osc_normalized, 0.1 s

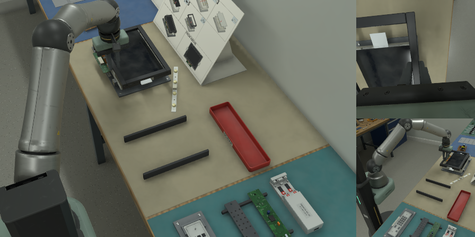R 535 -370 105, 0 0 -100, 0 100 0, 14. Base. Camera -701 -29 1220, 61 -29 -74, -43 -90 0

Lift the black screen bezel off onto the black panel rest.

[-0.148, 0.023, 0.004, 0.000, 0.000, 0.000, 1.00, 0.000, 0.000, 0.000]
